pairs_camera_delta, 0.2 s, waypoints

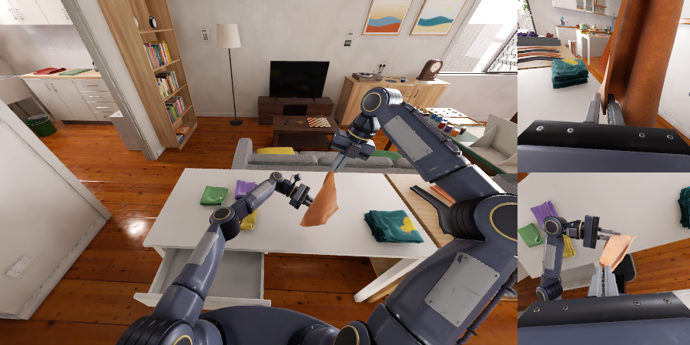R 258 -15 581, -21 72 66, 93 36 -9, 2. L 264 154 749, 82 51 -26, -54 56 -63, 12. Base. Camera 1596, 0 -75 -66

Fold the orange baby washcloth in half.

R: position x=+0 y=+0 z=+0 rotation rx=-0.2 ry=+0.5 rz=+0.2 grip=-2 | L: position x=+0 y=+0 z=+0 rotation rx=+0.2 ry=+0.3 rz=+0.0 grip=-5 | base forward=-1 left=-1 turn_left=+0.0
